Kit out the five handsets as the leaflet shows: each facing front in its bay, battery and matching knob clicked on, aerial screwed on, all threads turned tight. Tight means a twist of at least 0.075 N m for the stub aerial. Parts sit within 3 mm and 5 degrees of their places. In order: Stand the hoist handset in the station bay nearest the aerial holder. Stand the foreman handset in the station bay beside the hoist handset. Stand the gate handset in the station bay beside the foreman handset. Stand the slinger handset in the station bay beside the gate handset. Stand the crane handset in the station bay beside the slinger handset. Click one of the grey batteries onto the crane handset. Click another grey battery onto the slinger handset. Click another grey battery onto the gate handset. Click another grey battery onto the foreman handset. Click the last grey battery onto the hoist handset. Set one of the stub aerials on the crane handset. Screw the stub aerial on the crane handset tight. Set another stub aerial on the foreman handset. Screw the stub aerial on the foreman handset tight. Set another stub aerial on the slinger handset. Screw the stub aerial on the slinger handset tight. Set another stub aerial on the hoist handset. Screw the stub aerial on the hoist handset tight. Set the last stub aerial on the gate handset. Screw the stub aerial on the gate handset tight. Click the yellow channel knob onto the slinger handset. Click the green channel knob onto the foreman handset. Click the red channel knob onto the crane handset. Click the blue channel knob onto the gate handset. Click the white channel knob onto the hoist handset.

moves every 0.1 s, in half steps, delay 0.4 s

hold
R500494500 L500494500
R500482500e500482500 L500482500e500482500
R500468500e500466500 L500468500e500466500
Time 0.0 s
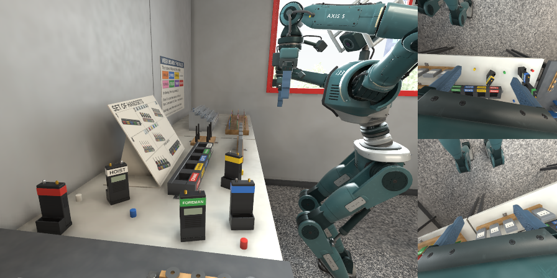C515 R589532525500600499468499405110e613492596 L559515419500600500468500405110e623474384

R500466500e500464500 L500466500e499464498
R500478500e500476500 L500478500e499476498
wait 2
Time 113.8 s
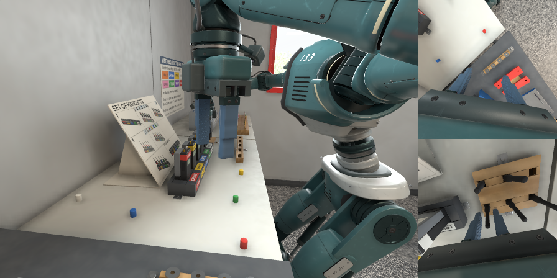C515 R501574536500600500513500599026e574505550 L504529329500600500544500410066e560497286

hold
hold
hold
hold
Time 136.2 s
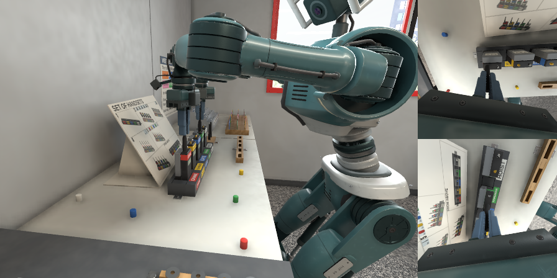C515 R493543479500600499598500517007e545490534 L482543411500600499550501586007e504492340

R502500499500390500500 L500500500500390500500e502488499
R500500500500384500500 L500500500500382500500
R500500500500382500500e501502502 L499498498499382498500
R500500500500382500500 L499500498499382498500
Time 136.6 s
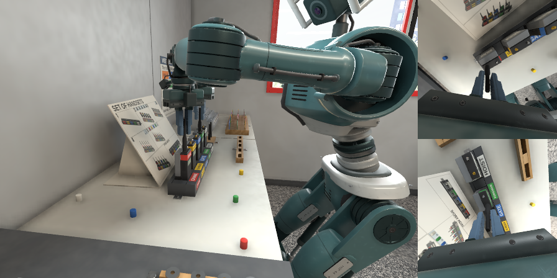C515 R493543479500600499598500480014e545489534 L483543411500600499575501566013e504494340

R500500500500382500500 L500500500500382500500
R500500500500382500500 L501502502500384500500e501496497
R500500500500382500500 L500500500500382500500
R500500500500382500500 L500500500500382500500e502490499
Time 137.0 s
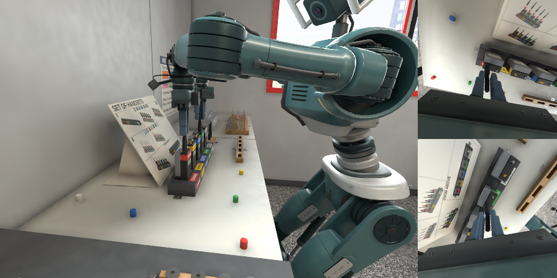C515 R493543478500600499577501564014e544491534 L482543411500600499496501600013e504492340

R500502500500384500500 L500500500499384498500
R500500500498384501500e500504500 L500500500499384498500
R500500500498382501500 L500500500500382500500
R500500500500382500500 L502500499500382500500e502488499
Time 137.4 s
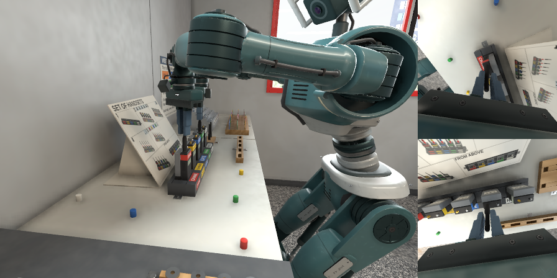C515 R493543479500600499498501600014e544492534 L482543411500600499419500559013e504491340

R500500500500382500500 L500500500500382500500
R500500500500382500500 L500500500499382498500
R501500502500382500500e501500502 L500500500499382498500e503486501
R500500500500384500500 L500500500500384500500
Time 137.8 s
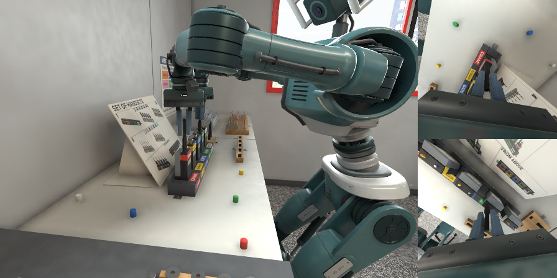C515 R493543479500600499421500561014e544493534 L482543411500600499403499474013e504490340

R500500500500384500500 L501498502500384500500
R500500500500382500500 L500500500500382500500e502492499
R500500500500382500500 L500500500500382500500
R500500500500382500500 L502500499500382500500e503486501
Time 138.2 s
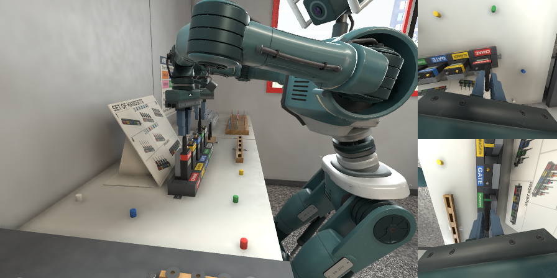C515 R493543479500600499403500476014e544494534 L482543411500600499460499408013e504487340

R500500500500382500500 L500500500500382500500
R500500500500382500500e500500500 L500500500500392500500
R500500500500382500500 L500500500500432500500
R500500500500392500500
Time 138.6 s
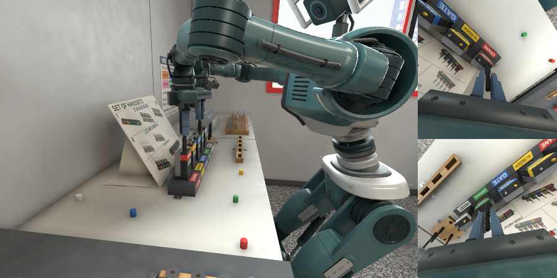C515 R493543479500600499458499409014e544495534 L483543411500600499547499412013e505485340

R500500500500432500500
R500500500 L500500500500500500500
hold
hold
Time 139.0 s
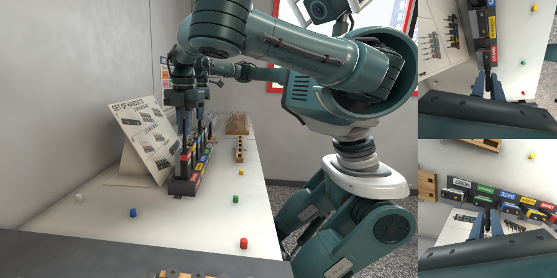C515 R493543479500600499544500410014e544496534 L483543411500600499590500457013e505483340

R500500500500550500486 L500500500500546500486
R500500500500600500500e500492500 L500500500500592500500e499508498
R500500500500616500500 L500502500500608500500
R500500500500616500500 L500500500500608500500e498508501
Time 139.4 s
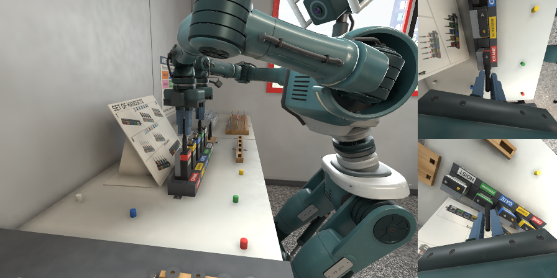C515 R493543479500600499561500420014e544496534 L483543411500600499590500457013e505483340

R500500500500618500500 L500500500500608500500
R500500500500618500500 L500500500500608500500
R500500500500618500500 L500500500500608500500e498508501
R500500500500618500500e499490498 L498500501502608499500
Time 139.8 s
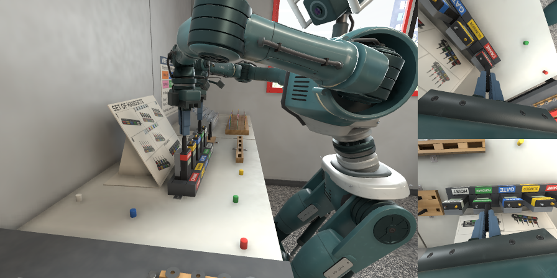C515 R493543479500600499495499400007e544495534 L483543411500600499546499411007e505484340

R500500500500618500500 L498500501502610499500
R500500500500618500500 L500500500501610502500
R500500500500618500500 L501500502501608502500e499508498
R500500500500618500500 L501500502502608499500
